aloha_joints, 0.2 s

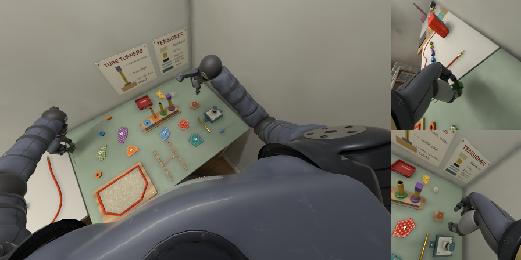R joints 27 25 -27 114 17 -94 33, 540 -175 1013, 0 0 -100, 100 0 0, 20, tips 15 23 124, 15 71 126, 6 43 74, -10 40 66, -22 39 59. L joints 49 43 -61 52 36 -93 114, 517 524 847, -13 -4 -99, 29 -96 0, 5, tips 15 -33 124, 16 -61 126, 7 -44 64, -10 -41 57, -22 -41 51. Torso joints 810. Base. Camera 108 -20 1500, 41 -15 -90, -33 -94 0
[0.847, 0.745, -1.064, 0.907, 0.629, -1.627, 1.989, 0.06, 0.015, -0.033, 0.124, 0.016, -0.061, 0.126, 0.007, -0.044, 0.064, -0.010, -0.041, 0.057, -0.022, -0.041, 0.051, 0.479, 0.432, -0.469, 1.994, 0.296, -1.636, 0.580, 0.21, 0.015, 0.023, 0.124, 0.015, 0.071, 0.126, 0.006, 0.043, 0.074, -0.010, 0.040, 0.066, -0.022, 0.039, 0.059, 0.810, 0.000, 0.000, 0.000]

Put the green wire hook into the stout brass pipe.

[0.838, 0.762, -1.056, 0.950, 0.638, -1.632, 1.993, 0.00, 0.017, -0.044, 0.120, 0.017, -0.050, 0.122, 0.007, -0.045, 0.063, -0.010, -0.042, 0.056, -0.022, -0.041, 0.051, 0.479, 0.432, -0.470, 1.995, 0.296, -1.636, 0.580, 0.21, 0.016, 0.022, 0.124, 0.015, 0.071, 0.126, 0.006, 0.044, 0.074, -0.010, 0.040, 0.066, -0.021, 0.039, 0.059, 0.810, 0.000, 0.000, 0.000]
